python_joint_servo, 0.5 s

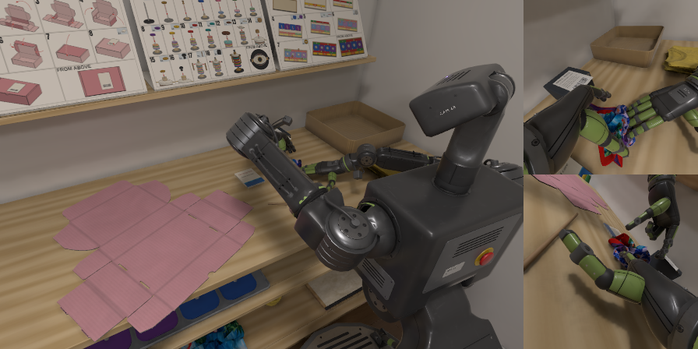R joints 55 41 -67 100 63 -41 1, 522 -61 723, 15 20 -97, 59 77 25, 96, tips 120 35 37, 27 143 96, 4 152 104, -17 143 100, -37 116 93. L joints 108 15 -137 60 -3 38 150, 608 21 829, -28 -38 -88, -80 61 0, 96, tips 15 12 123, 24 -106 124, 7 -106 125, -10 -40 66, -21 -39 60. Torso joints 264. Base. Camera -291 546 1466, 75 -34 -57, -40 -91 2
right.servo_j([0.955, 0.709, -1.169, 1.744, 1.097, -0.722, 0.024])
right.gripper.move(0.096)
right.move_thumb(0.120, 0.035, 0.037)
right.move_index(0.027, 0.143, 0.096)
right.move_middle(0.004, 0.152, 0.104)
right.move_ring(-0.017, 0.143, 0.100)
right.move_little(-0.037, 0.116, 0.093)
left.servo_j([1.884, 0.259, -2.393, 1.047, -0.051, 0.671, 2.617])
left.gripper.move(0.096)
left.move_thumb(0.015, 0.012, 0.123)
left.move_index(0.024, -0.106, 0.124)
left.move_middle(0.007, -0.106, 0.125)
left.move_ring(-0.010, -0.040, 0.066)
left.move_little(-0.021, -0.039, 0.060)
torso.move(0.264)
base.move(0.000, 0.000, 0.000)

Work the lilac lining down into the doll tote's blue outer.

right.servo_j([0.957, 0.706, -1.172, 1.741, 1.090, -0.725, 0.024])
right.move_ring(-0.017, 0.142, 0.100)
right.move_little(-0.037, 0.116, 0.092)
left.servo_j([1.889, 0.258, -2.394, 1.041, -0.051, 0.680, 2.621])
left.move_index(0.023, -0.107, 0.124)
left.move_middle(0.007, -0.107, 0.125)
left.move_little(-0.021, -0.039, 0.059)
